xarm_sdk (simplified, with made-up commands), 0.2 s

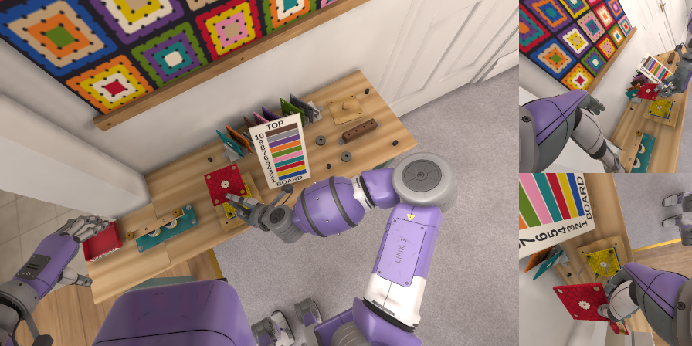R 493 -73 183, 80 59 -4, -8 4 -100, 2, tips 15 38 124, 25 54 125, 6 55 125, -10 42 56. L 440 197 407, 17 0 -98, -81 58 -14, 96, tips 15 12 123, 21 -106 124, 4 -106 125, -13 -107 122. Base. Camera 229 -174 926, 37 -1 -93, -42 -89 -16
right.set_servo_cartesian([493.4, -72.6, 183.2, -92.4, 4.4, -53.8])
right.set_gripper_position(19)
right.move_thumb(14.8, 37.5, 124.3)
right.move_index(24.6, 54.3, 125.4)
right.move_middle(5.9, 55.0, 125.5)
right.move_ring(-10.1, 42.3, 56.0)
left.set_servo_cartesian([440.4, 197.4, 407.2, -171.8, 5.8, -124.7])
left.set_gripper_position(850)
left.move_thumb(15.1, 12.0, 123.1)
left.move_index(21.1, -105.7, 124.2)
left.move_middle(4.0, -106.2, 125.3)
left.move_ring(-12.5, -106.9, 121.5)
base.move(0.0, 0.0, 0.0)

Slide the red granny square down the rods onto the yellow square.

right.set_servo_cartesian([489.2, -68.0, 161.7, -94.6, 0.7, -52.2])
right.set_gripper_position(0)
right.move_thumb(16.7, 51.7, 119.3)
right.move_index(22.6, 46.8, 122.6)
right.move_middle(5.5, 48.8, 122.1)
right.move_ring(-10.1, 42.3, 55.9)
left.set_servo_cartesian([440.6, 197.5, 406.3, -171.8, 5.7, -124.7])
base.move(0.1, 0.0, 0.0)
